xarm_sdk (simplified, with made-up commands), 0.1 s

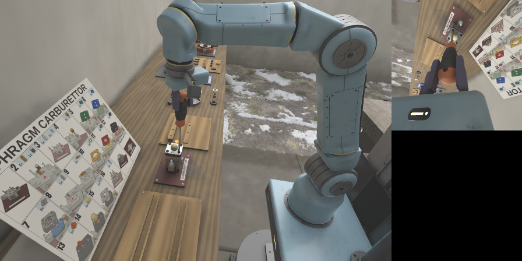R 537 38 273, 0 0 -100, 73 68 0, 31. Camera 451 539 579, 5 -80 -60, -99 -13 8
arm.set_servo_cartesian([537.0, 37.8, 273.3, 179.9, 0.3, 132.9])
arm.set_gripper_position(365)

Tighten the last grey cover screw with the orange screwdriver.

arm.set_servo_cartesian([543.0, 32.4, 271.3, 179.3, 0.1, 105.0])
arm.set_gripper_position(259)
